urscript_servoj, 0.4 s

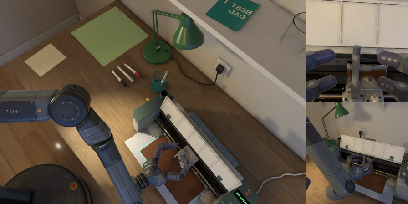R joints 10 27 4 115 -89 71 -140, 589 -94 405, 40 89 -23, 92 -40 3, 151, tips 22 -87 176, 22 87 176, -22 87 176, -22 -87 176. L joints 90 13 -137 77 -163 93 47, 789 251 140, 80 60 0, 60 -80 2, 58, tips 22 37 164, 22 -41 168, -22 -41 168, -22 41 168. Torso joints 649. Camera 656 2 1122, 0 44 -90, 100 5 3
servoj([0.1663, 0.4775, 0.0785, 2.0026, -1.5489, 1.2450, -2.4385]) # right
rq_move(0) # right
set_thumb([0.022, -0.087, 0.176]) # right
set_index([0.022, 0.087, 0.176]) # right
set_middle([-0.022, 0.087, 0.176]) # right
set_ring([-0.022, -0.087, 0.176]) # right
servoj([1.5695, 0.2307, -2.3917, 1.3362, -2.8437, 1.6237, 0.8158]) # left
rq_move(157) # left
set_thumb([0.022, 0.037, 0.164]) # left
set_index([0.022, -0.041, 0.168]) # left
set_middle([-0.022, -0.041, 0.168]) # left
set_ring([-0.022, 0.041, 0.168]) # left
set_torso([0.649])

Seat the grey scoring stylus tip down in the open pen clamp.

servoj([1.7681, 0.3368, -2.3162, 1.6033, -2.6923, 1.5381, 0.6829]) # left
rq_move(106) # left
set_thumb([0.022, 0.053, 0.175]) # left
set_index([0.022, -0.055, 0.176]) # left
set_middle([-0.022, -0.055, 0.176]) # left
set_ring([-0.022, 0.055, 0.177]) # left
